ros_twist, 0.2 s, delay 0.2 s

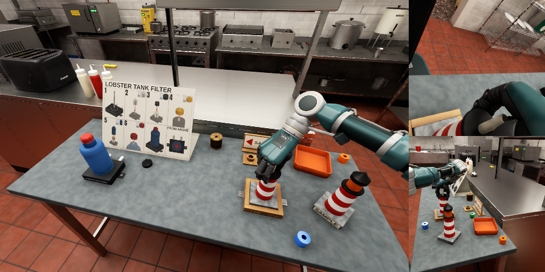R 493 -193 953, -1 1 -100, -55 83 1, 38, tips 15 22 124, 24 75 125, 6 74 125, -10 40 63, -21 39 57. Base. Camera 139 -1 1396, 77 3 -64, 3 -100 0

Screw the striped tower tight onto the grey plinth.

twist: {linear: {x: -0.004, y: -0.002, z: -0.002}, angular: {x: 0.00, y: 0.01, z: -1.93}}
gripper: {position: 0.022}
thumb: {thumb_x: 0.001, thumb_y: 0.001, thumb_z: -0.003}
index: {index_x: 0.000, index_y: 0.000, index_z: 0.000}
middle: {middle_x: 0.000, middle_y: 0.000, middle_z: 0.000}
ring: {ring_x: 0.000, ring_y: 0.000, ring_z: -0.007}
little: {little_x: -0.001, little_y: 0.001, little_z: -0.005}
cmd_vel: {linear: {x: 0.000, y: 0.000}, angular: {z: 0.00}}
